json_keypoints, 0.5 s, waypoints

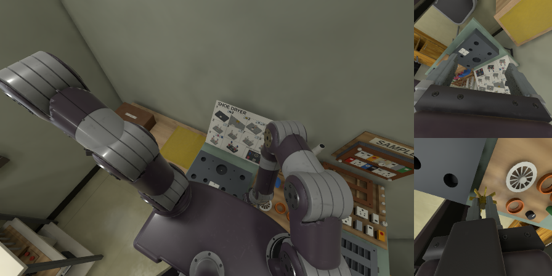R 239 -87 107, 1 0 -100, 52 -85 0, 15. L 144 436 352, 25 -37 -90, 82 57 -1, 94. Base. Camera 2 33 969, 47 24 -85, 45 -89 0
{"right": {"points": [237.8, -86.5, 227.0, 229.5, -71.8, 106.9, 247.6, -101.2, 107.1]}, "left": {"points": [114.2, 480.6, 459.8, 190.9, 468.9, 352.0, 97.4, 403.7, 352.8]}, "base": [0.0, 0.0, 0.000]}

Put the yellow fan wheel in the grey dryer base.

{"right": {"points": [340.1, 86.0, 234.5, 332.0, 91.3, 114.5, 349.7, 81.8, 114.5]}, "left": {"points": [114.6, 480.5, 460.0, 191.3, 468.9, 352.1, 97.8, 403.6, 352.9]}}
